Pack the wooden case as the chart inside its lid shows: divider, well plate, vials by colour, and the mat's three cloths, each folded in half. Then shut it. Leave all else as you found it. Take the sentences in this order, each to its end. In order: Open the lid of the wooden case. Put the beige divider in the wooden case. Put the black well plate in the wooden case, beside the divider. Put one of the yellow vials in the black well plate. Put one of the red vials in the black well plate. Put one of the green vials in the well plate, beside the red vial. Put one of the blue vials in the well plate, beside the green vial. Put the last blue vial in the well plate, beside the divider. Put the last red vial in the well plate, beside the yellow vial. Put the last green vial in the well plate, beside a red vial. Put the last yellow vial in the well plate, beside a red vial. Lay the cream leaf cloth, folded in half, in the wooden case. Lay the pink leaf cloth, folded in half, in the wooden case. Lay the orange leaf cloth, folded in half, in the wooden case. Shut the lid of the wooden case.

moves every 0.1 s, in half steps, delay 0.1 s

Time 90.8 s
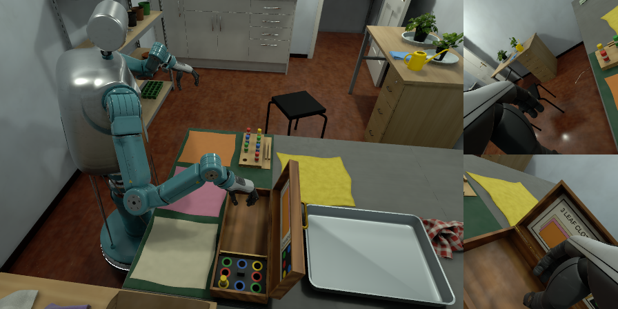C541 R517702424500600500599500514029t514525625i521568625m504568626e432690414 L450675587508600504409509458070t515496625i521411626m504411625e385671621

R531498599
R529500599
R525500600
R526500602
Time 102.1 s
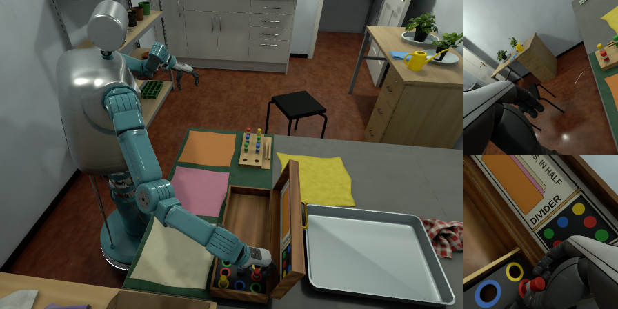C541 R526714363500600500599500513028t515525625i522568626m504568625e447672401 L450675587508600504409509458070t515496625i521411626m504411625e385671621

R482448534500498500500
R465462564500498500500
R462476587
R467488596
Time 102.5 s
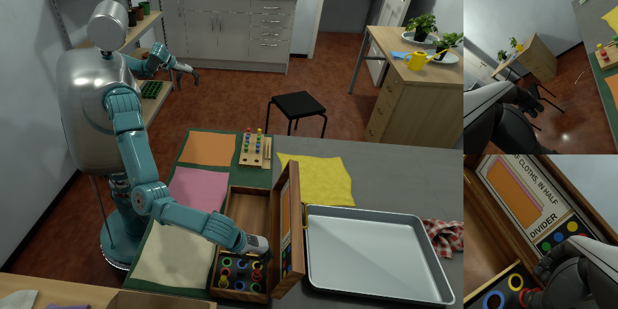C541 R522705370500600499599500514028t515525625i522568626m504568625e442676401 L450675587508600504409509458070t515496625i521411626m504411625e386671621

R477496601
R483498603
R488498604
R488498604
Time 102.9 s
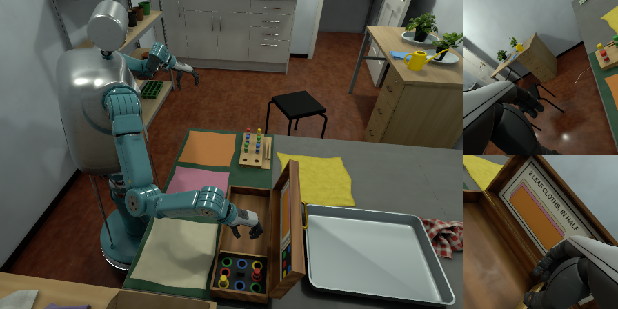C541 R517703391500600499599500514028t515525625i522568626m504568625e434686408 L450675587508600504409509458070t515496625i521411626m504411625e386671621

R492498604
R494498603e498526538
R496498603e503524540
R498500603
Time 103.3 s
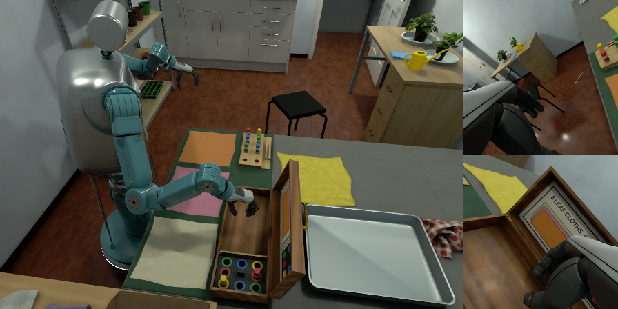C541 R515702413500600499599500514028t515525625i522568626m504568625e431691416 L450675587508600504409509458070t515496625i521411626m504411625e386671621

R500500603
R502500602
R504500602
R504500602
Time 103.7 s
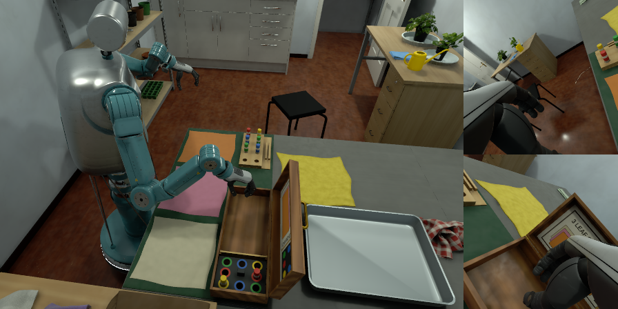C541 R514702435500600499599500514028t515525625i522568626m504568625e433695423 L450675587508600504409509458070t515496625i521411626m504411625e385671621

R506500602
R508500602
R510500602
R510500602e529508561
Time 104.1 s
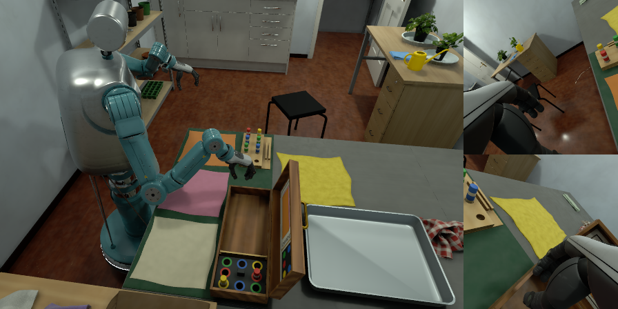C541 R515702456500600499599500514028t515525625i522568626m504568625e438697432 L450675587508600504409509458070t515496625i521411626m504411625e385671621

R510500602
R510502604
R510502604
R510502604e532494549
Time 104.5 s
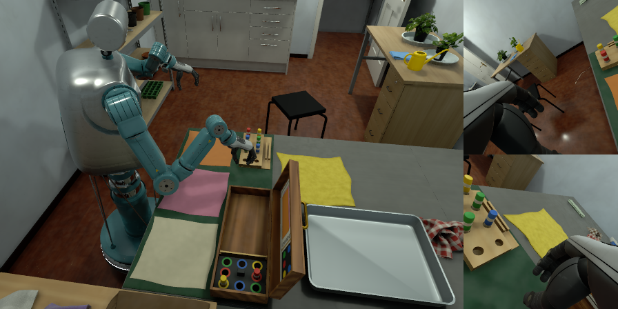C541 R517702478500600499599500514028t515525625i522568626m504568625e445698445 L450675587508600504409509458070t515496625i521411626m504411625e385671621

R510504602e535488540
R511504599e538484536
R512506601e541480538
R511514599e540476534
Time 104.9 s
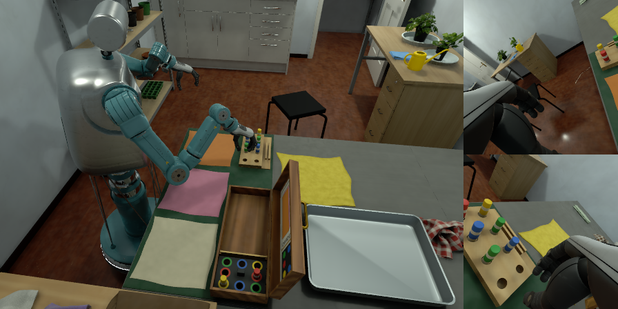C541 R519703500500600499599500514028t515525625i522568626m504568625e452696455 L450675587508600504409509458070t515496625i521411626m504411625e386671621

R510532587e531480521
R510550567e517488512
R506556538e500500502
R502548514
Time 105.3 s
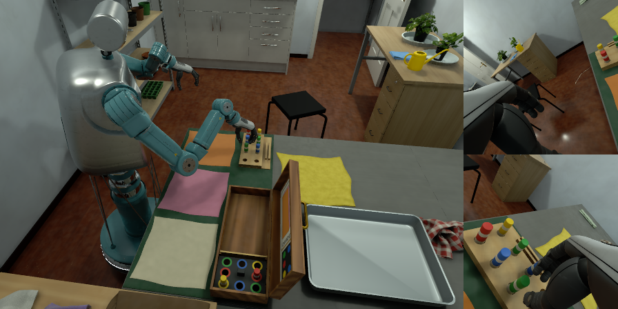C541 R521709518500600499599500514028t515525625i522568626m504568625e459692461 L450675587508600504409509458070t515496625i521411626m504411625e386671621

R498530500
hold
hold
hold
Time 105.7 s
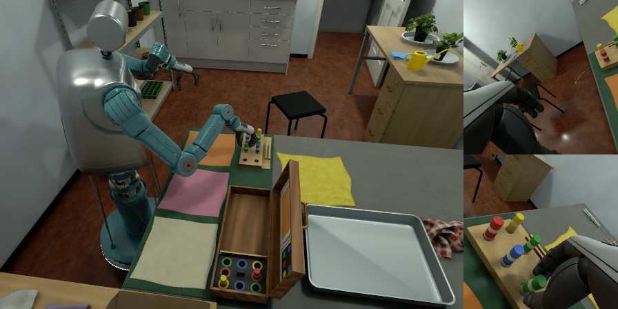C541 R521716520500600499599500514028t515525625i522568626m504568625e457693460 L450675587508600504409509458070t515496625i521411626m504411625e386671621

R504498498t500506500i499494500m500495500
R508498497502500500500
Rt500505500i500493500m500495500
Rt500505500i500493500m500495500
